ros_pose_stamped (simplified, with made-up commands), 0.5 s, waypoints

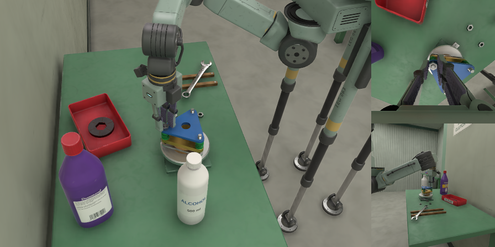R 691 147 140, 0 0 -100, -87 -50 0, 19. Base. Camera 847 765 816, -22 -64 -73, -95 31 2
pose: {position: {x: 0.6913, y: 0.1472, z: 0.1402}, orientation: {x: -0.866, y: 0.499, z: 0.000, w: 0.001}}
gripper: {position: 0.0194}
base: {forward: 0.0000, left: 0.0000, turn_left: 0.000}

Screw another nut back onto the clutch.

pose: {position: {x: 0.6886, y: 0.1421, z: 0.1608}, orientation: {x: -0.879, y: 0.477, z: 0.000, w: 0.001}}
gripper: {position: 0.0272}
